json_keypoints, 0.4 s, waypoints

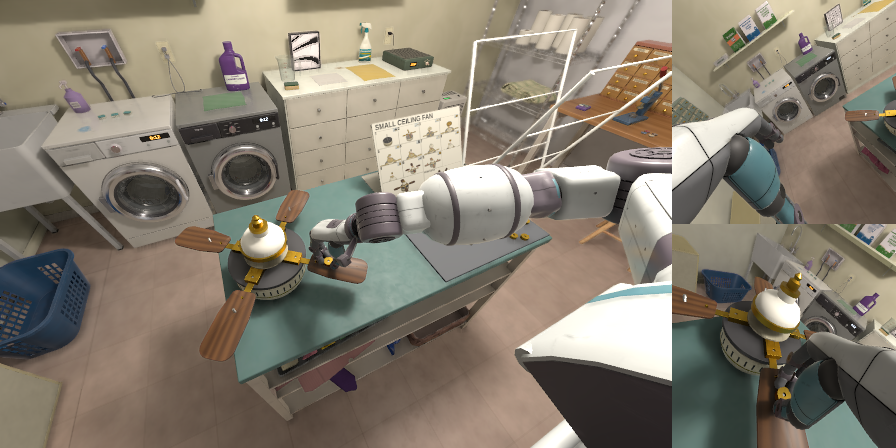R 527 -190 121, 0 0 -100, 92 38 0, 15, tips 21 41 153, 34 77 154, 9 77 154. L 454 477 558, 0 0 -100, -100 0 0, 119, tips 21 14 152, 30 -130 154, 6 -130 154. Base. Head -25 46. Camera 150 -34 685, 63 -29 -72, -42 -91 0
{"right": {"points": [526.4, -189.4, 241.4, 510.5, -196.3, 121.4, 542.7, -182.9, 121.4], "thumb": [21.2, 41.3, 153.0], "index": [34.0, 76.6, 154.3], "middle": [9.1, 76.5, 153.7]}, "left": {"points": [453.9, 476.8, 677.9, 384.7, 476.9, 557.7, 523.7, 476.8, 558.1], "thumb": [21.4, 13.5, 151.9], "index": [29.9, -129.6, 153.6], "middle": [5.8, -130.1, 154.5]}, "base": [0.0, 0.0, 0.000], "head": [-0.437, 0.804]}

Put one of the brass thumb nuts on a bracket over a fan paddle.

{"right": {"points": [527.5, -186.0, 241.4, 518.2, -183.5, 121.4, 536.7, -191.2, 121.4], "thumb": [24.0, 64.9, 144.9], "index": [31.7, 64.3, 150.1], "middle": [8.5, 65.7, 149.3]}, "left": {"points": [454.0, 476.9, 677.9, 384.8, 477.0, 557.7, 523.8, 476.9, 558.1]}, "base": [-0.1, -0.1, 0.000], "head": [-0.436, 0.804]}
